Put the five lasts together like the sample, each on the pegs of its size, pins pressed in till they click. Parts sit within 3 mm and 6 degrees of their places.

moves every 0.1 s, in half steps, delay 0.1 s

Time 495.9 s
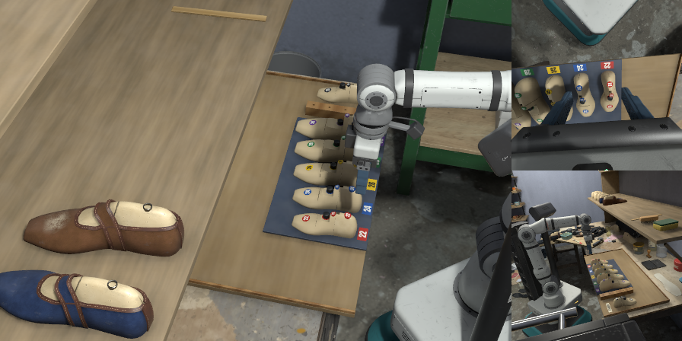C545 R552789532500600501477501403087e645735521

hold
R500500500500500500500
hold
R500500500
hold
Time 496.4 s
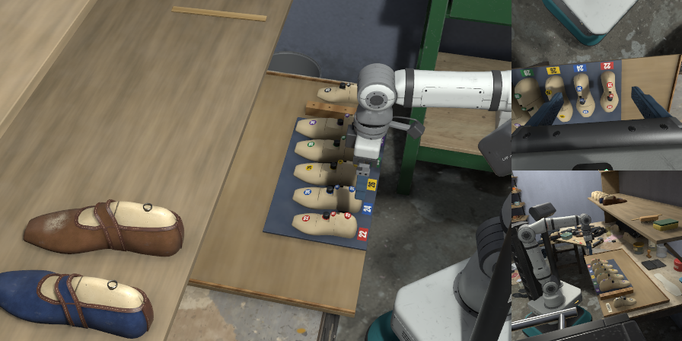C545 R552789532500600501477501403110e644734521

hold
hold
hold
hold
hold
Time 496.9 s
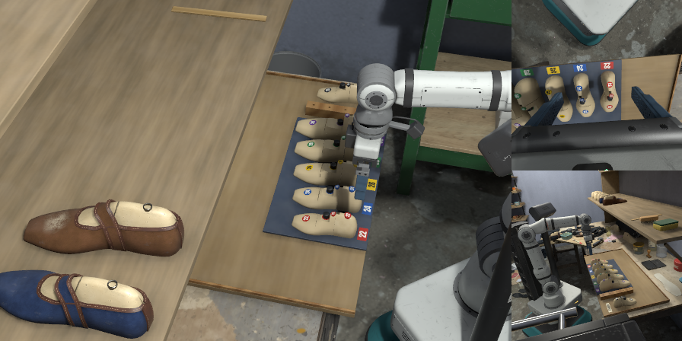C545 R552789532500600501477501403110e644734521

hold
hold
hold
hold
hold
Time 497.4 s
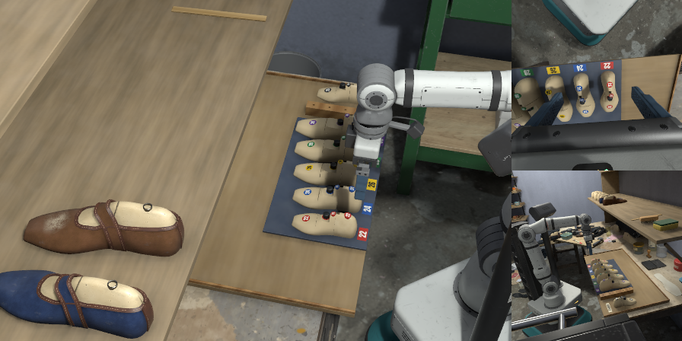C545 R552789532500600501477501403110e644734521

done
